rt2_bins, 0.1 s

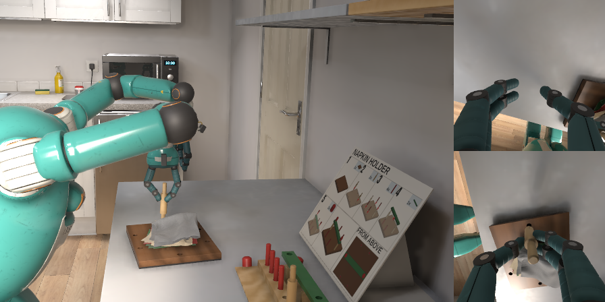R 396 73 107, 1 1 -100, 100 -1 1, 8, tips 0 -14 144, 12 14 146, -12 9 146. L 471 290 144, -1 0 -100, 26 -97 0, 34, tips 0 26 146, 12 -25 147, -12 -25 146. Base. Camera 295 -1336 559, 19 96 -22, 98 -19 3

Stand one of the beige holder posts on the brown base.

0 127 128 126 129 126 128 255 128 128 128 128 128 128 128 128 128 128 128 128 128 128 128 186 128 128 128 128 128 128 128 128 128 128 128 128
